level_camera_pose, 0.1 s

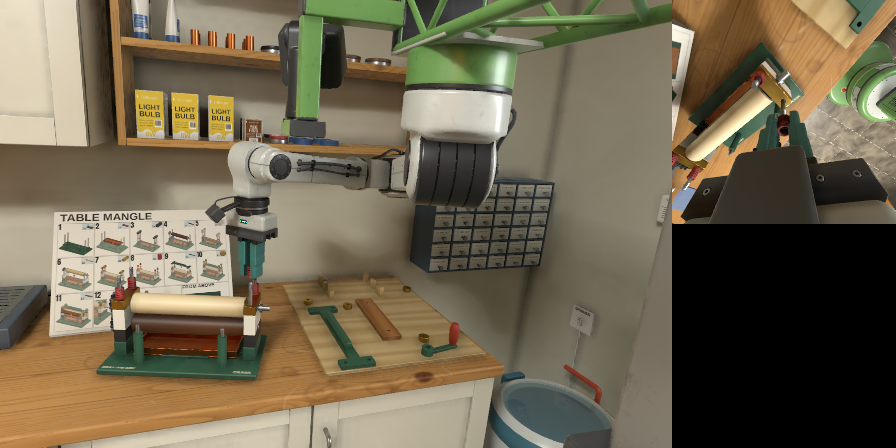R -157 305 824, 1 100 0, 88 -1 -47, 16. Base. Camera 1423, 1 23 97, 100 -6 0
R461576456501600500588499453016 B500500500

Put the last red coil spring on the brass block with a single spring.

R460579456500600500588500453009
